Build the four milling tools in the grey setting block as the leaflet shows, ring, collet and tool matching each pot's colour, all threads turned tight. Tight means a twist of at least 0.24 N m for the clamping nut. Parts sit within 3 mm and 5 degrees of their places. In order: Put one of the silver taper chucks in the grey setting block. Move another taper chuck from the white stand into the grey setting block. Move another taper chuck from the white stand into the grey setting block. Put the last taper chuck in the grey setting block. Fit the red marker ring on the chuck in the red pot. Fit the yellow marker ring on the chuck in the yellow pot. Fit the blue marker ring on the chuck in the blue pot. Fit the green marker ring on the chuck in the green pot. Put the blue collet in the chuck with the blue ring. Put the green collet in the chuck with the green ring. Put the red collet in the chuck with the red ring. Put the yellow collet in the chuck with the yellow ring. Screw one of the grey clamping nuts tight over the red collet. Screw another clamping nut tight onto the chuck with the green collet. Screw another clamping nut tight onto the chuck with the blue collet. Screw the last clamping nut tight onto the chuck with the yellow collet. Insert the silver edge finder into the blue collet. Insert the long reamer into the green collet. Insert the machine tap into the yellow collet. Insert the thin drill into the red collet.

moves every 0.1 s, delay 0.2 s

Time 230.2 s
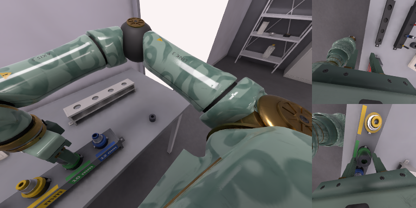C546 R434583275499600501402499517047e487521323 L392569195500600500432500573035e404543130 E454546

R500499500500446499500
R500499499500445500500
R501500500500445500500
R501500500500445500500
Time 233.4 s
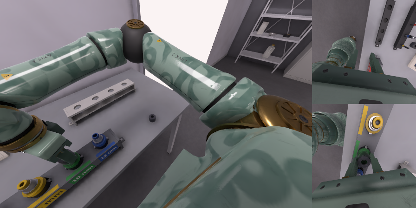C546 R434584275500600500406500534035e487522323 L392569195500600500432500573035e404543130 E454546

R501499500500555500500
R501499500500555500500
R501499500500555500500
R501499500500555500500
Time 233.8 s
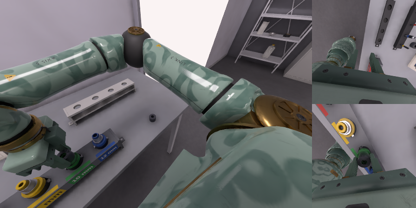C546 R434583275500600500461500592035e487526324 L392569195500600500432500573035e404543129 E454546

R501499500500555500500
R502499500500554500500
R502499499500555500500e499513501
R501499499500555500500
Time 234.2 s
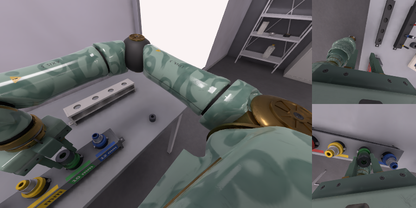C546 R434583275500600500531500595035e486530325 L392569195500600500432500573035e404543130 E454546

R501499499500556499500
R501499499500555500500
R501499499500555500500
R501499499499555500500e498516499
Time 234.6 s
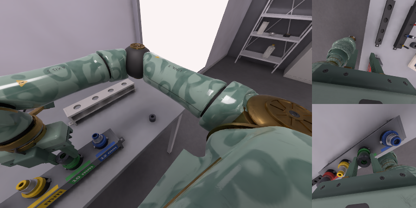C546 R434583275499600500595500533035e486535325 L392569195500600500432500573035e404543129 E454546

R501499499499555500500
R501499499500553500500
R501499499500542500500
R501499499500529500512
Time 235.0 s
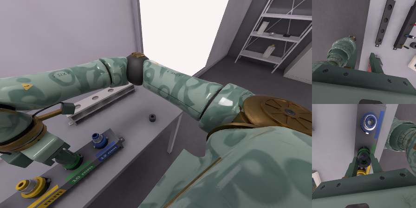C546 R434583275499600500589501453035e485541324 L392569195500600500432500573035e404543129 E454546

R501499499499516500500
hold
hold
R500500500500497500500
